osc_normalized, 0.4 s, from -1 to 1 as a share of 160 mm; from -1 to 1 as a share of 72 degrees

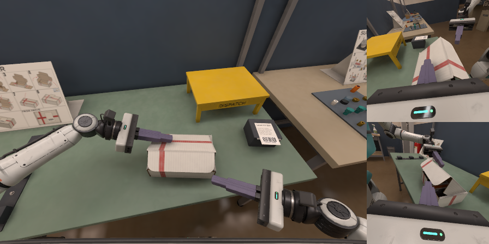R 287 -100 135, 39 88 -27, 91 -40 0, 0. L 432 53 145, 6 -93 -37, -100 -6 0, 0. Base. Head 0 50. Camera 147 0 577, 64 0 -76, 0 -100 0

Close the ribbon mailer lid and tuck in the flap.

[0.005, 0.250, 0.015, 0.002, 0.000, -0.021, 0.99, -0.010, 0.000, -0.007, 0.005, -0.001, -0.008, 1.00, 0.000, 0.000, 0.000, 0.000, 0.000]
